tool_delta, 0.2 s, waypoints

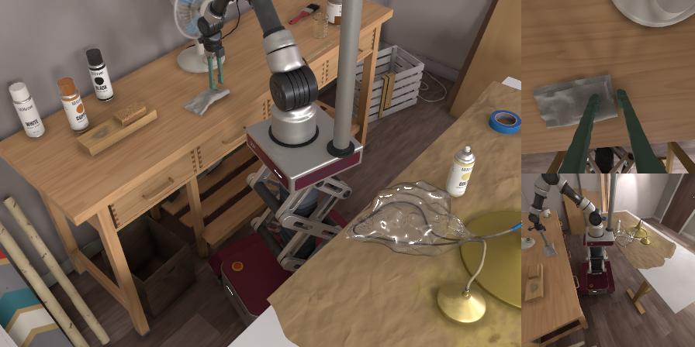R -215 1211 1795, 0 100 0, 61 0 79, 32. Camera 2111, -2 69 72, 100 3 0

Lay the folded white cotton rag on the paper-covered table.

R498500503500500500500
